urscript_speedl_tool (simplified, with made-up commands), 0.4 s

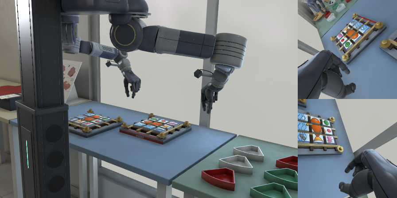R 257 338 1272, 0 100 0, -22 0 97, 13, tips 15 27 125, 15 67 125, 6 43 73, -10 40 66, -21 39 60. L -92 368 1645, 0 100 0, -68 0 73, 13, tips 15 -27 125, 15 -67 125, 6 -44 74, -10 -40 66, -21 -39 59. Base. Camera 491, 1 23 97, 100 -2 0

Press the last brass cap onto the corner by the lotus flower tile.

halt
